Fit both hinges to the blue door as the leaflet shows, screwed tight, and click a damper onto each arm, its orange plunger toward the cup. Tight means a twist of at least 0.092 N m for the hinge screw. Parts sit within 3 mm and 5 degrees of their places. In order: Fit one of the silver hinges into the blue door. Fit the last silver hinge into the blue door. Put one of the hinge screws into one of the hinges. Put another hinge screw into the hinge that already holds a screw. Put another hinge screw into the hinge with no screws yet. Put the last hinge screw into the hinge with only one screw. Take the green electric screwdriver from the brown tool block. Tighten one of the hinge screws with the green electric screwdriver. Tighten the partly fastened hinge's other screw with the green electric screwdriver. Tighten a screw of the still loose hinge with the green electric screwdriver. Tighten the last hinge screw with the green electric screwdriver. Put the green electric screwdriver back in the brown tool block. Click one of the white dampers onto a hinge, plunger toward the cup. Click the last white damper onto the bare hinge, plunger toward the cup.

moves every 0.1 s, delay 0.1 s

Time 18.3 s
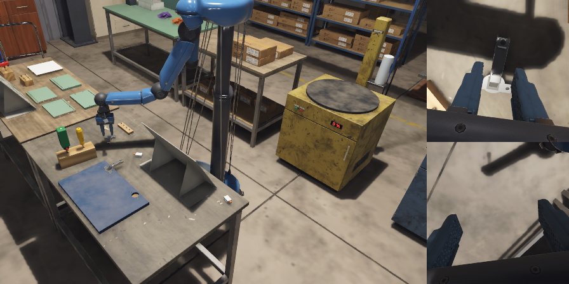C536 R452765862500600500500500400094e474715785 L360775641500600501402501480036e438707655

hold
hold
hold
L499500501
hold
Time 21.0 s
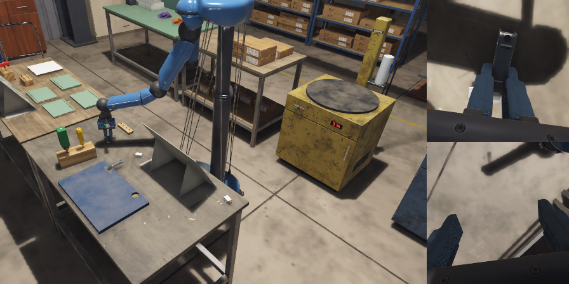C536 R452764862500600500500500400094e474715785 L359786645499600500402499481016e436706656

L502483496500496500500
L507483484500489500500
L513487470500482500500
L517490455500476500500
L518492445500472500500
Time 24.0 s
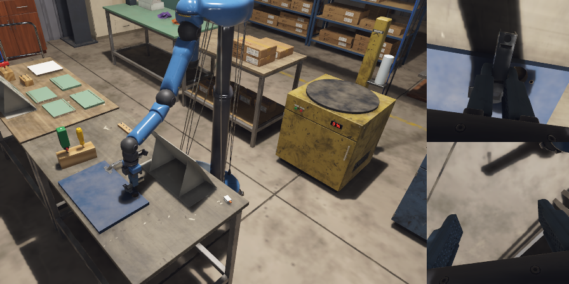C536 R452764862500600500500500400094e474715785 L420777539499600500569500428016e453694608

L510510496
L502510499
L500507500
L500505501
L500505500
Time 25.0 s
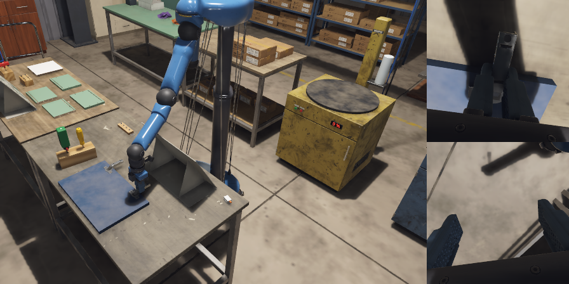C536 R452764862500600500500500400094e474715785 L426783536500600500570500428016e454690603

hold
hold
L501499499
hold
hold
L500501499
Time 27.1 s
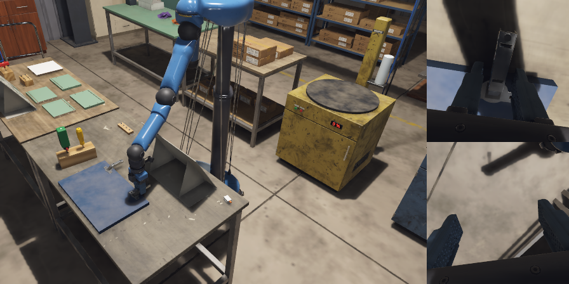C536 R452764862500600500500500400094e474715785 L426784536500600500570500428036e453689602

L500490500
L499479500500501500500
L494474504500504500500
L486474510500507500496
L474474520501511500500
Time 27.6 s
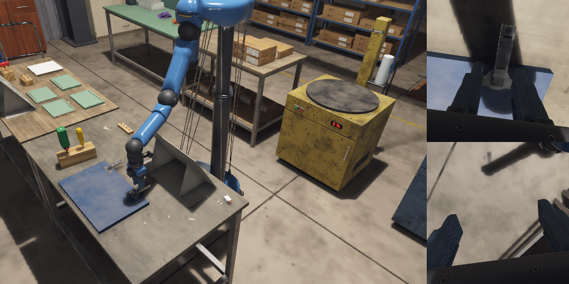C536 R453764862500600500500500400094e474715785 L424775537500600500567500426036e455694607

L464475530501514500494
L459478538500515500500
L460482543500516500497
L462485548501517500500
L465489551501517500500
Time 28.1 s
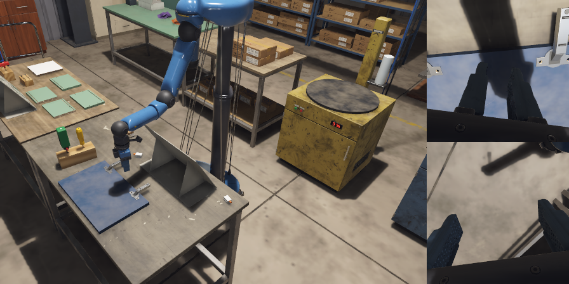C536 R452764862500600500500500400094e474715785 L404763556500600500544500410027e450702620

L470492553500516500500
L473494555500516500495
L476497556501516500500
L479499558501516500500
L482501559501516500500
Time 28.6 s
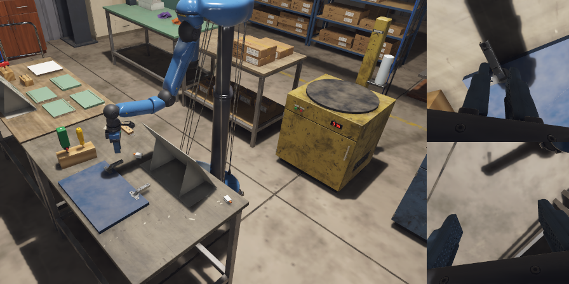C536 R452764862500600500500500400094e474715785 L389760586501600500515500401022e449708636

L484502559501516501500
L486503560501516501500
L487504560500516500497
L488504560500516500500
L489505560501516500500
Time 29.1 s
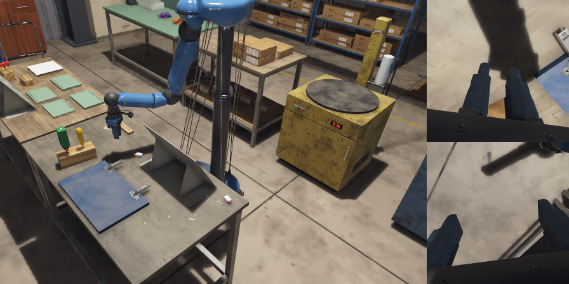C536 R453764862500600500500500400094e474715785 L381761620500600499484499401022e453712650

L490506560501516500500
L490506560501516500500
L490506560501516500500
L489507561501516500500
L488507560501516501500
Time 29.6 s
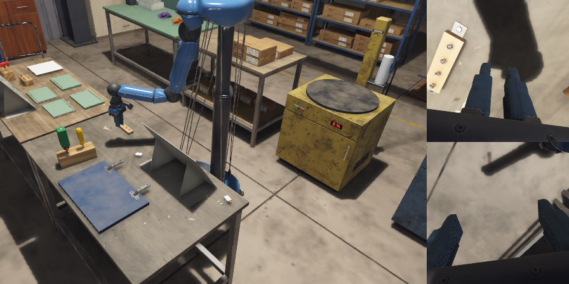C536 R452764862500600500500500400094e474715785 L376764653501600500454500411019e455714660

L487507559501516501500
L486508556501516500500
L486509550500514500500
L489510536500510500500
L493509521501506500500
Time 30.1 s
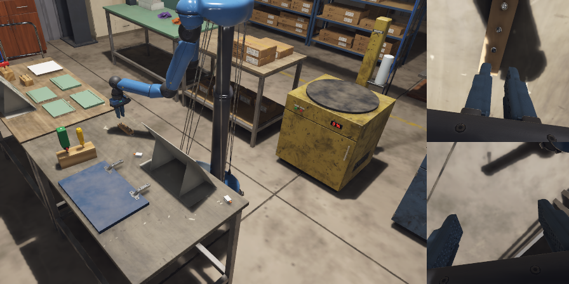C536 R452764862500600500500500400094e474715785 L369769683500600499431500428019e448712668

L496505508501503500500
hold
L500500499
hold
hold
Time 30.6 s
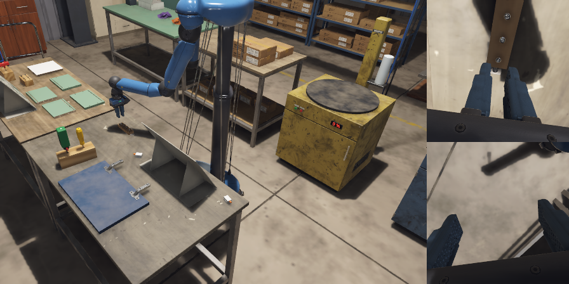C536 R453764862500600500500500400094e474715785 L368771686501600500428500430019e446710670

hold
L499508501
L499517501500500501500
L499524500
L499526500
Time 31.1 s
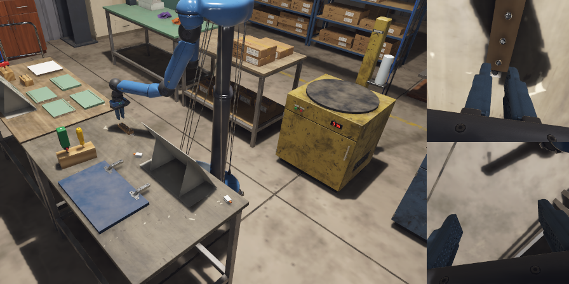C536 R452764862500600500500500400094e474715785 L368778687500600500428500430019e445710670

L499522500
L500516500
L500508500
hold
hold
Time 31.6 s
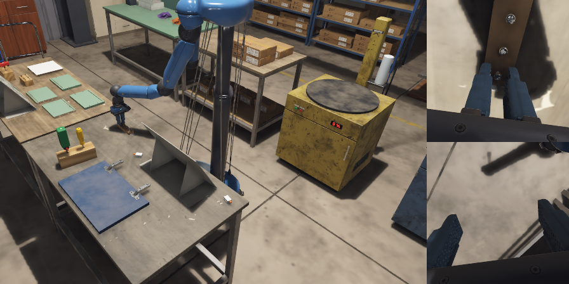C536 R452764862500600500500500400094e474715785 L367785687500600500428500430019e444710670

L501499500500500500481
hold
L500500500
hold
hold
hold
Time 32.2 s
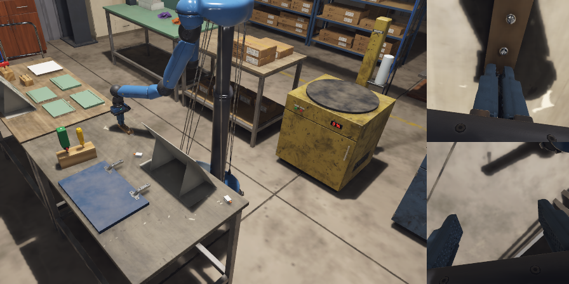C536 R452764862500600500500500400094e474715785 L367785687500600500428500430008e444710670

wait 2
L500490499
L500480497
L501477485
L502479470500500500500
L502483454
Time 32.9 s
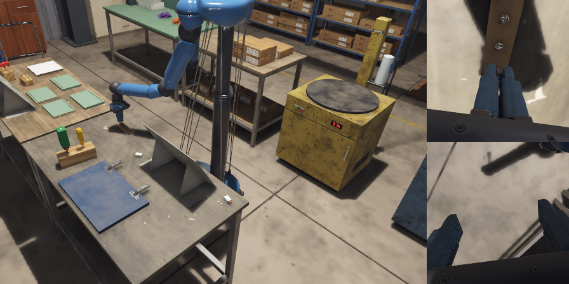C536 R452764862500600500500500400094e474715785 L367778684500600500428500431008e446710669

L502487442
L503492437
L502495436
L502497436
L502498437
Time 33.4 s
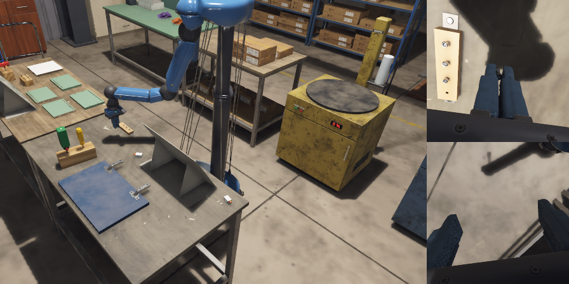C536 R452764862500600500500500400094e474715785 L368772650500600501428500430008e448711658

L502498437
L502499436
L502500436
L503502436
L502503436
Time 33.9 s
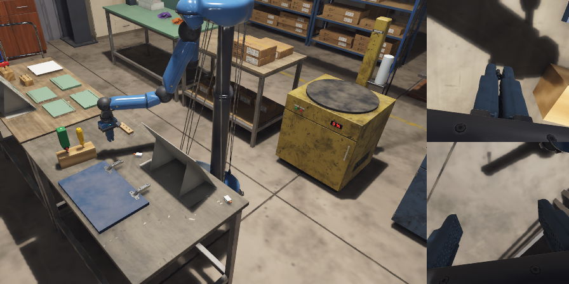C536 R453764862500600500500500400094e474715785 L369771618500600501428500430008e444709648

L502504437
L502506441
L502509447
L501511462
L501511479
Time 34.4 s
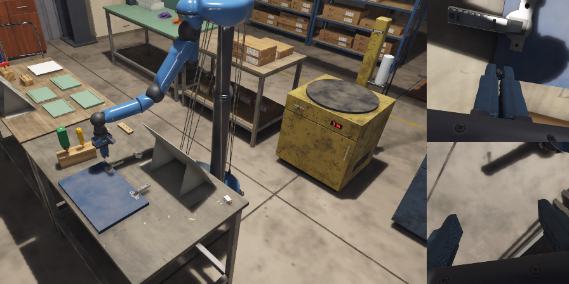C536 R452764862500600500500500400094e474715785 L371775585500600501428500431008e434699631

L500507492
hold
hold
hold
hold
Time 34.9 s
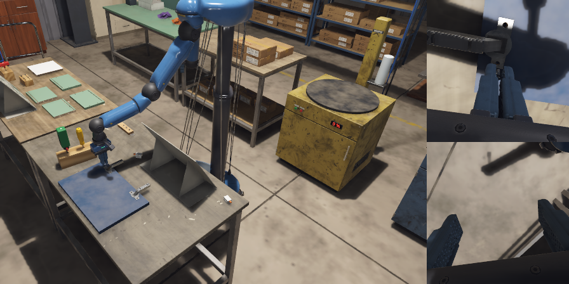C536 R452764862500600500500500400094e474715785 L371778580500600500428500430008e431695626

L501508500
L501514500
L500512500
L500508500
L500507500
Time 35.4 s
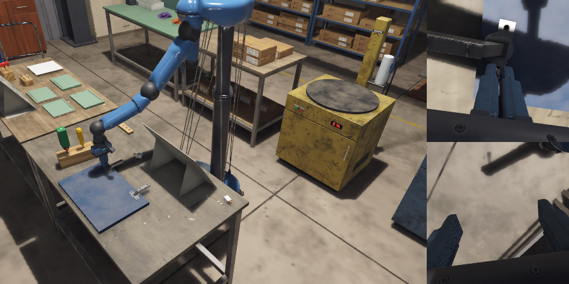C536 R452764862500600500500500400094e474715785 L371782580500600500428500430008e430693625

L500505500
L501506500
L501505500
L501503501501500499500
L501500501
